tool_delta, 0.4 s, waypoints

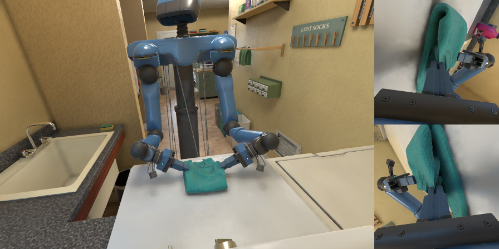R -42 492 631, 87 50 1, -49 86 15, 3. L 126 491 630, -87 49 -2, -48 -86 -17, 3. Base. Camera 1478, -3 40 91, 100 7 0

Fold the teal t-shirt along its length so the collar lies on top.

R497503497499497497498 L490501504500500500498 B500500500
